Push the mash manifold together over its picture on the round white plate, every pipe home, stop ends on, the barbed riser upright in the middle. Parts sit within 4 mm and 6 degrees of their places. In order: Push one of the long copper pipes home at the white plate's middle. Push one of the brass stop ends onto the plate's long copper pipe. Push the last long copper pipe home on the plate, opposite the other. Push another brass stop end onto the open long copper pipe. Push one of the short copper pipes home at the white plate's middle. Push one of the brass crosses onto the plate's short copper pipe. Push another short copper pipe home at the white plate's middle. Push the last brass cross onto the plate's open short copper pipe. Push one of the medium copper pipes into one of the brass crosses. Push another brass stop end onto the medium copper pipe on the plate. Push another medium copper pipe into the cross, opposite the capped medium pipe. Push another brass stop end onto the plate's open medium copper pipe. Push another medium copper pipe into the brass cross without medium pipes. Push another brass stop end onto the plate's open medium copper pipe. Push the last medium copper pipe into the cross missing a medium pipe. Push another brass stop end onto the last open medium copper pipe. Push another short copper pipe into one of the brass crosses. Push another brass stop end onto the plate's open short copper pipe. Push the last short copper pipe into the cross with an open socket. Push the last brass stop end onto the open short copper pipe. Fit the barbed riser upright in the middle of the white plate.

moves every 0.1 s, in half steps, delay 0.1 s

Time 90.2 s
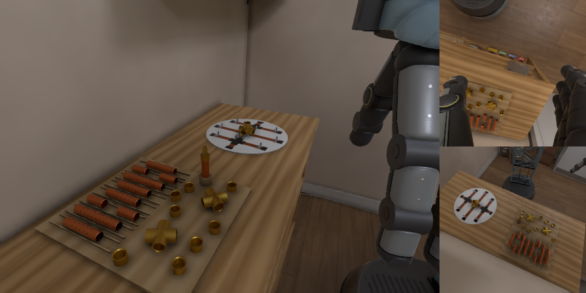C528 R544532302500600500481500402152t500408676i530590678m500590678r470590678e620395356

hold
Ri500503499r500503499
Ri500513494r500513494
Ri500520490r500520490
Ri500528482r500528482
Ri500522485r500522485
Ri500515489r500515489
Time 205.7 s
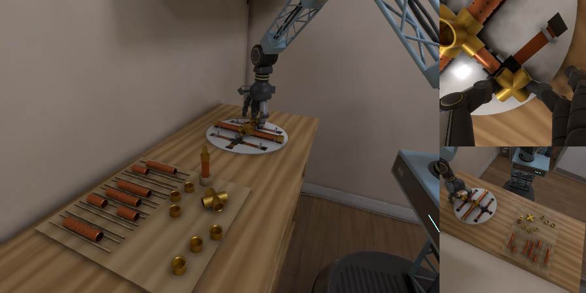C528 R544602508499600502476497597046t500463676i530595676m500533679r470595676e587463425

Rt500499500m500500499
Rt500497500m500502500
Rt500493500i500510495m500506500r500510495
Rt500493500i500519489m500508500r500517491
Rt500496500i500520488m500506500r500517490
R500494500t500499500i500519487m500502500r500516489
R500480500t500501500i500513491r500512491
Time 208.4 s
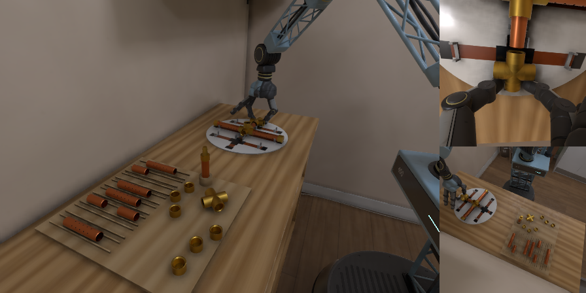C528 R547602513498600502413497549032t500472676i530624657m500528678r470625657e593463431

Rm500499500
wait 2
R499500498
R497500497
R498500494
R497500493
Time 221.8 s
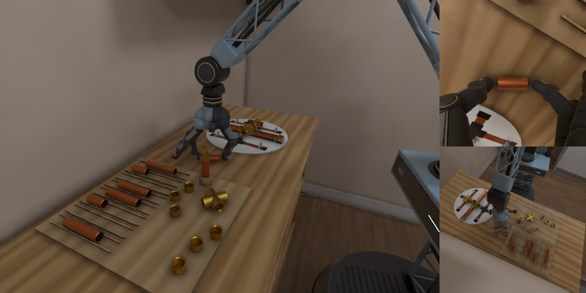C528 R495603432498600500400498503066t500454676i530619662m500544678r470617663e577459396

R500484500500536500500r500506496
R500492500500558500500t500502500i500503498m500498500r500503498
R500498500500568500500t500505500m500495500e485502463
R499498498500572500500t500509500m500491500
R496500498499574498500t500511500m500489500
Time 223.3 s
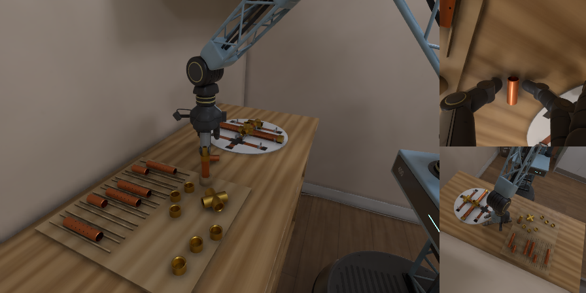C528 R491603432500600501503499600028t500472675i530623659m500523677r470620662e567465378

Ri500502498m500503501r500503497
Rr500504496
hold
Rr500503497
R500502500r500503497
R498504501t500501500m500499500r500504496
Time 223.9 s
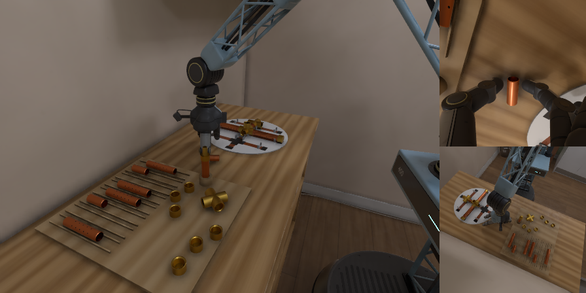C528 R491603432500600501502499600031t500472676i530624657m500526678r470620661e567465378

R498504501t500505500m500496500
hold
Rm500496500
Rt500505500m500496500
Rt500505500m500496500
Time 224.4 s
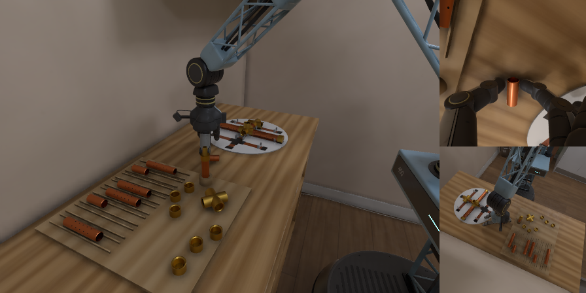C528 R490603432500600500502500600023t500475676i530624657m500522678r470620661e566465378

Rt500505500m500496500
Rt500502500m500499500
Rt500503499i500499501m500495498r500504496
Rt500506497i500493506m500489496r500501499
R501502502t500509496m500485494r500496503
R509492511502492499500i500492506m500487495r500494505
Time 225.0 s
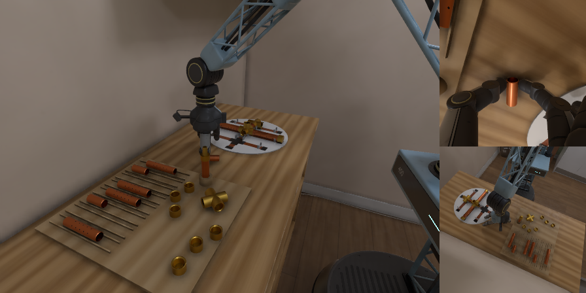C528 R490603432500600500502500600017t500478676i530621660m500518677r470618663e566465378

R520478525502480499500t500510497i500492506m500487495r500494505
R540466550500456500500t500509497i500492506r500496503
R559464573500436500500i500492505r500497502
R570474587501428502500i500492505r500497502
R572482589501426502500i500492505
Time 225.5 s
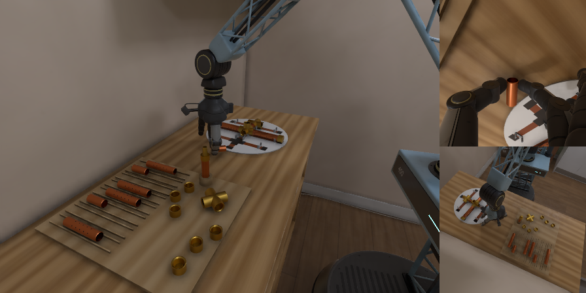C528 R498598442500600501474499597016t500479675i530611668m500518677r470610669e573460385

R570490587503426500500i500492505r500498501
R569492586502428499500i500492505
R561500572502438499500
R544510554500454500500i500497501r500497502
R525512531500472500500r500496502
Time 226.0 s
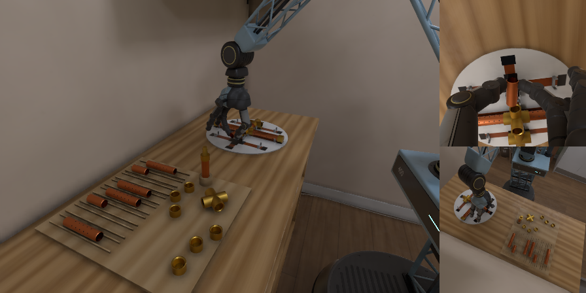C528 R517596465498600501419498559016t500479675i530599675m500518677r470607671e586455404

hold
R501500502i500497501
Rr500497502
Rr500496502
R500502497504500499500
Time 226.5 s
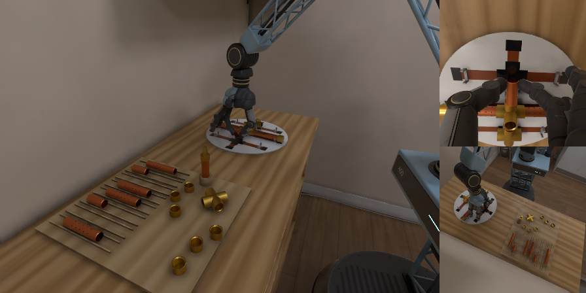C528 R519597467498600501415498552016t500479675i530596676m500518677r470602673e586455405

R499508496509500498500r500499500
R496512495509502495500r500498500
R499516498
R499518498r500496501
R501516502503500500500
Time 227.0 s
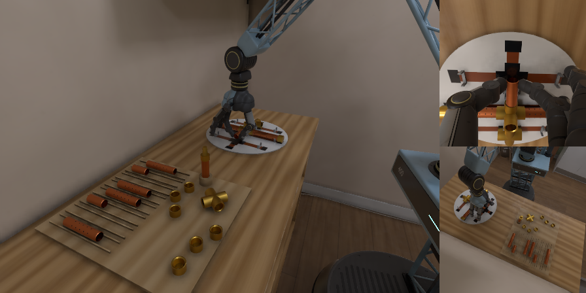C528 R518599467501600506415497553016t500479675i530595676m500518677r470597675e583456402

Rt500505499m500493498r500499500
R500502500t500501500m500499500r500502499
Rt500499500m500501500
hold
R500500500t500499499m500501499r500501500
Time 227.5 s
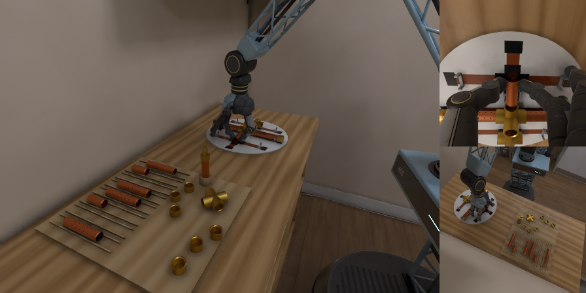C528 R518601467500600507415497553018t500478676i530595676m500520678r470596675e582457402

Rt500499500
Rt500496500m500504500
Rt500496500
R499500498498500501500t500497500i500508496r500508496
R497500497t500498500i500519490m500502500r500515491
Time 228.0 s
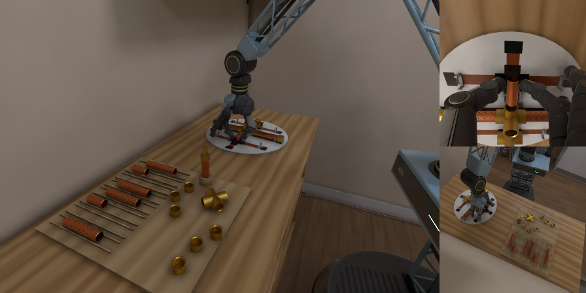C528 R518601467500600507415497553025t500475676i530595676m500523677r470597675e582457402

R497500493496500501500t500504500i500529481m500497500r500526482
R492500486493502501500r500521485
R490500485491502502500
R492500486t500504500m500496500
R496500488496500501500t500504500
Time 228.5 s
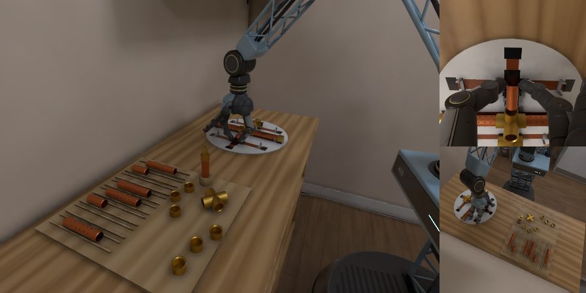C528 R517602465499600503415498553021t500477676i530621660m500521677r470624658e583457404

R495500491t500504500m500496500
R497500493t500504500m500496500
R497500493t500504500
R498500494t500504500m500496500
R497500497t500504500m500496500
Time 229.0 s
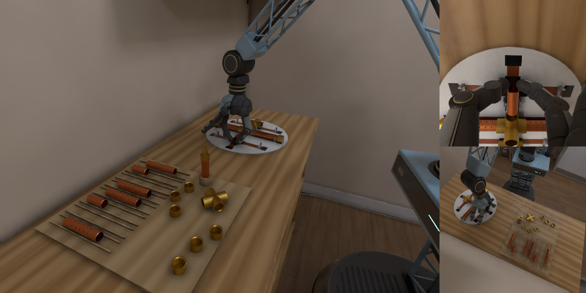C528 R516602462499600501416499553011t500482675i530622659m500516678r470625657e583457404

Rt500504500
Rt500504500m500496500
Rt500504500m500496500
Rt500504500
Rt500504500m500496500
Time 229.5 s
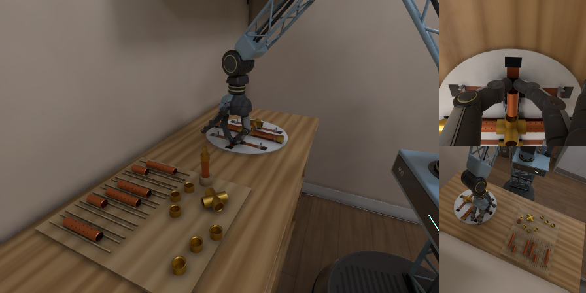C528 R515602462499600501415499553000t500488675i530622659m500510678r470625657e583457404

Rt500501499i500502498m500498499r500499501
R503500503t500504498i500499500m500492497r500496504
R505500506t500503499i500497503m500495498r500493506
R506500511i500497502r500493506
R507500512i500499501
R508500514i500499501r500495503
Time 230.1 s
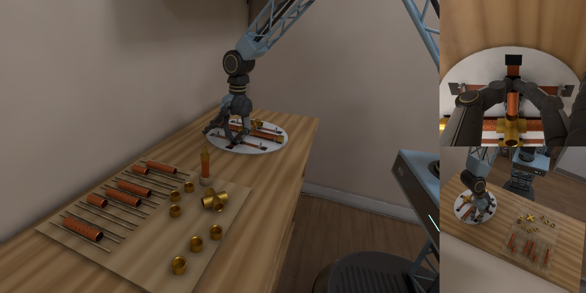C528 R516602463499600501415499553000t500489676i530618663m500509678r470618663e583457405

R508500514i500496503
R506500511500502500500i500498501r500496503
R504498505r500496503
R501496502i500498501
R503494503i500495503
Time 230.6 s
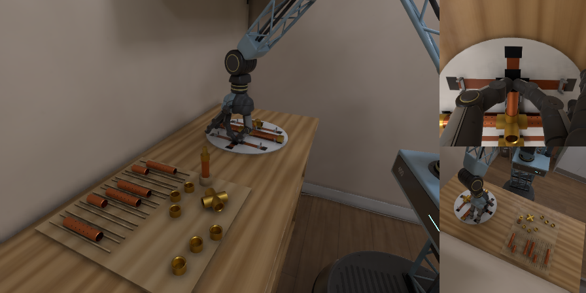C528 R518602465499600501416499554000t500489676i530615665m500509678r470613666e583457406

Rt500502499m500496499
R503496503
R501498504
R502498506
R505498506
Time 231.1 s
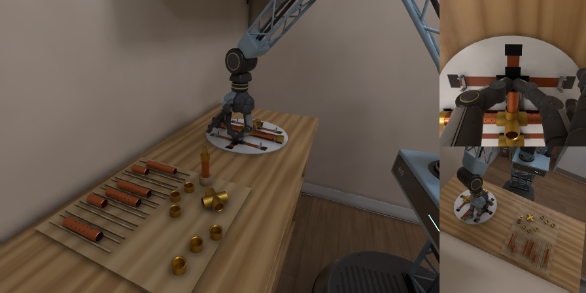C528 R518601466499600501416499554000t500489676i530611667m500509678r470611668e584457406

R505498506
R505498506
hold
R501500502m500497498
hold
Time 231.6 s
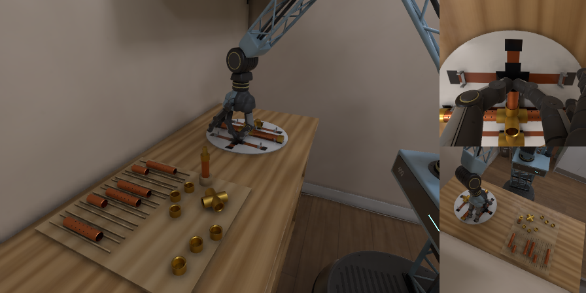C528 R519600468499600501416499554000t500489676i530611667m500509678r470611668e584457406

hold
R497498497t500502499
R495494494t500501499m500497499
R497486493500498500500t500493500i500503498m500505500r500503498
R498478491500496500500t500479501i500509494m500521501r500510493
R496466475500488500500t500474501i500512492m500526501r500513490
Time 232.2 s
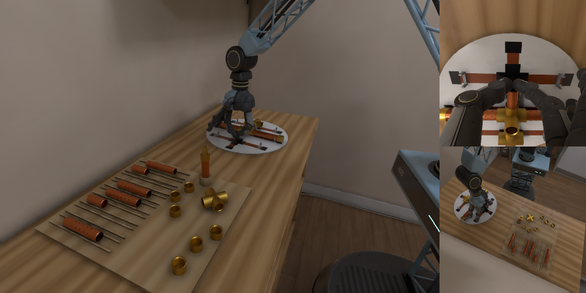C528 R518598467499600501415499553001t500486675i530612667m500511678r470612667e585456406

R491456453500476500500t500476500i500511492m500527500r500511491
R484452426500460500500t500483499i500506495
R480454405500448500500
R476456394500440500500m500502500r500503497
R478456390500440500500t500498500
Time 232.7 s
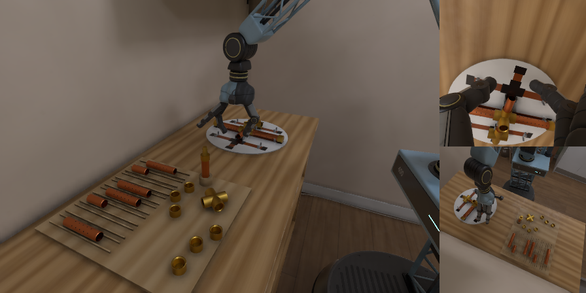C528 R515588450498600501403498524058t500459676i530624657m500541678r470622659e592450399

R476456391500440500500r500503497
R476456391500440500500e528482462
R476454391500440500500e525484464
R477454392499440498500e525486470
R477454392499440498500
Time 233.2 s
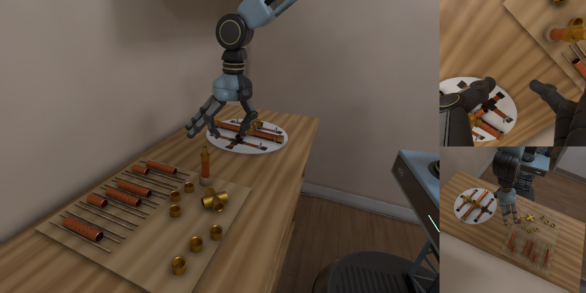C528 R509576421498600501405498470059t500458676i530625657m500540678r470622659e601444389

R477456392497442500500
R476456391498442501500
R476456391498440501500
R476462391499440498500
R477476395499442498500
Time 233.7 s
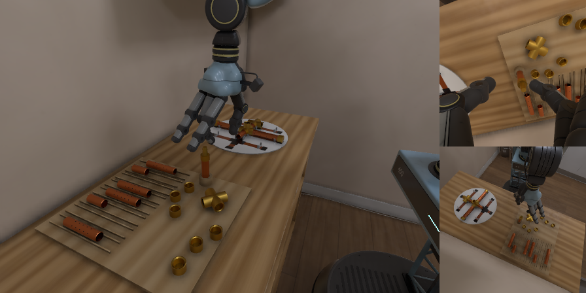C528 R503564393498600499434498425059t500458676i530625657m500540678r470622659e606441382

R480502411498450501500
R485528427498460501500
R490552456497476500500
R494568479499490498500
R499576498500498500500
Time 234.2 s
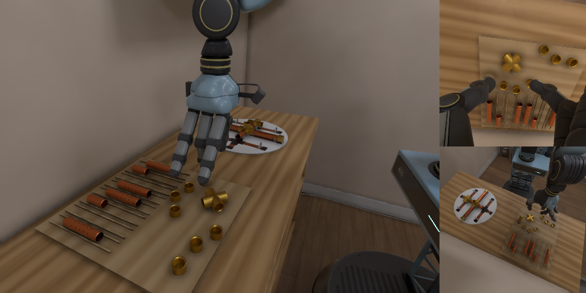C528 R499570375499600498465498406059t500458676i530625657m500540678r470622659e601443380

R500578500
R501574502
R500568503
R501552502
R500532500
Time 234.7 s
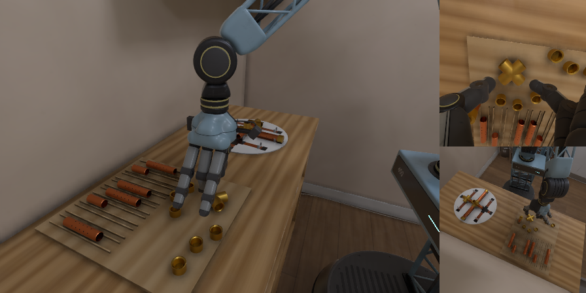C528 R499589375499600498465498406059t500458676i530625657m500540678r470622659e591448381

R500514500
hold
hold
hold
hold
R500504500
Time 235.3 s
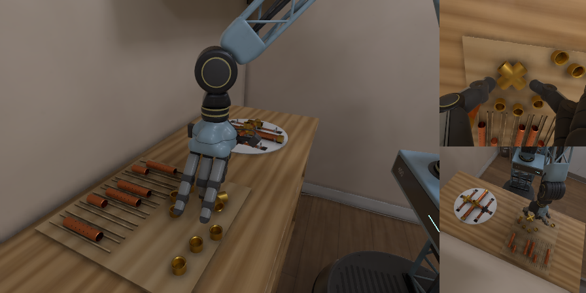C528 R499592375499600498465498406059t500458676i530625657m500540678r470622659e589449381

R500512500
R500524500
R501534502498500501500
R501536502
R501530502t500502500m500498500r500503497
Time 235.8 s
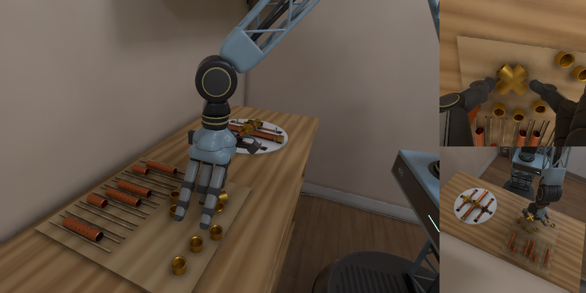C528 R499597375499600498465497406059t500458676i530625657m500540678r470622659e586451382

R500518500t500505500m500495500
R500510500
Rt500505500m500495500r500503497
R500500500t500505500m500495500
Rt500505500m500495500
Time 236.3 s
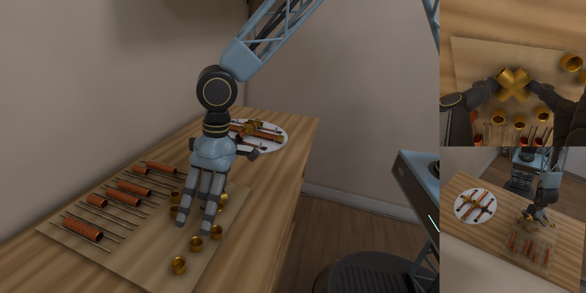C528 R499601375499600497465497406048t500463676i530625657m500535678r470621660e584452382

Rt500503499m500495499r500503497
Rt500509498i500497503m500485496r500500499
Rt500515496i500493506m500475492r500497503
Rt500517495i500491508m500474491r500494505
Rt500519495i500492506m500473491r500494505
R500496500i500492506r500493505
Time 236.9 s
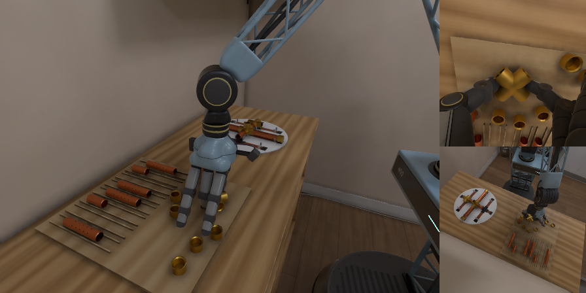C528 R499601375499600497465497406043t500465676i530618663m500532677r470616665e584452382

R500490500i500493505r500494504
R500468500i500497502r500496503
R501446502r500495503
R501422502
R501410502r500498501
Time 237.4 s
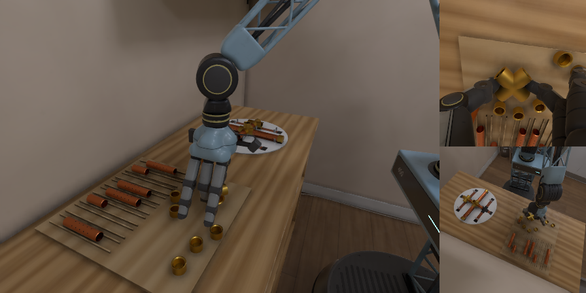C528 R499593375498600497465497406043t500465676i530606672m500532677r470607671e587450382

R501406507499502498500r500497501
R504410517499506498500r500497502
R509428547499516498500r500496502
R516448577500526500500r500495502
R520474605500532500500r500498501
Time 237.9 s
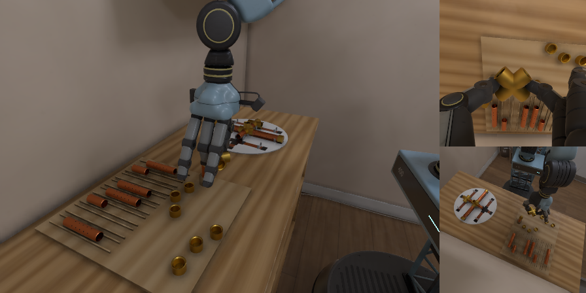C528 R500572381498600497458497409043t500465676i530605672m500532677r470602673e600444382

R522492616500536497500r500497501
R523500620500538497500r500496502
R522500623500540500500e505500519
R524498622500540500500
R523500620502538499500
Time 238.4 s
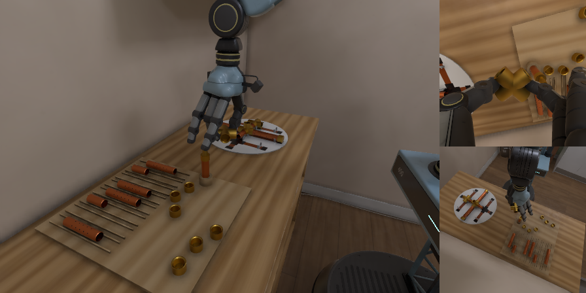C528 R506570412498600497430496428043t500465676i530605672m500532677r470597676e604442388

R524502622502538499500
R525502621500538500500
R524502622500538500500
R523508620503538500500
R522524613503536500500
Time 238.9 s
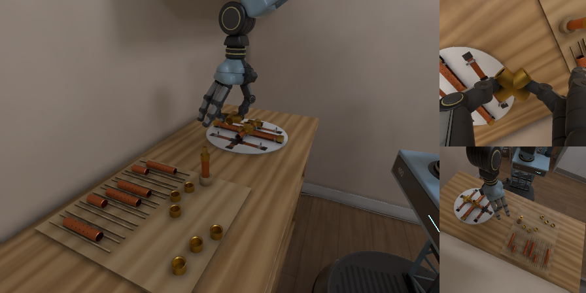C528 R512570443498600498410497456043t500465676i530605672m500532677r470596676e603444395

R518544599502532499500
R512564570500522500500
R507574538500512500500
R504574515
R500570503
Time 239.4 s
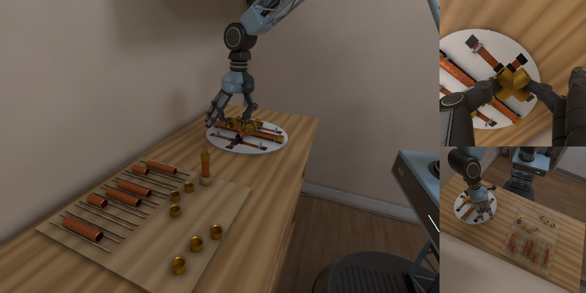C528 R516585462498600498403497476043t500465676i530605672m500532677r470596676e595450405

R500554497503500500500
R500534497
R500514500
hold
hold
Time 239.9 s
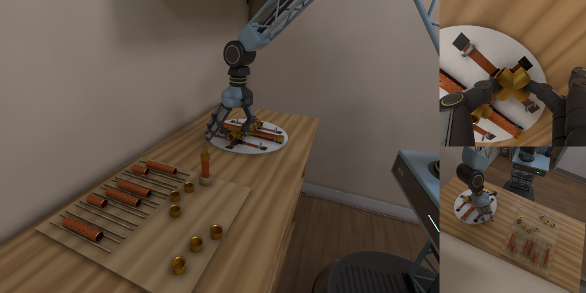C528 R515595462498600499403498476043t500465676i530605672m500532677r470596676e590454408

hold
R500502500
R502508499
R502516499
R500520500
R500522500
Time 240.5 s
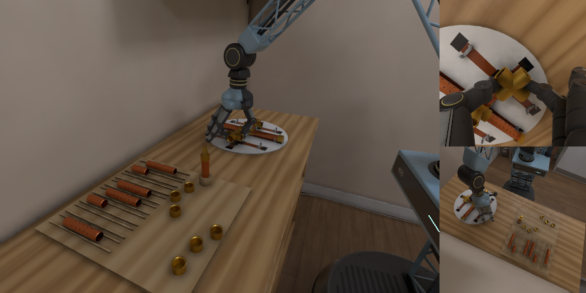C528 R516597462498600499403497476043t500465676i530605672m500532677r470596676e589454409

R500520500
R500514500
R500510500t500514497i500502499m500480495r500499500
Rt500505499i500501500m500493499
Rt500499500m500500499r500501500
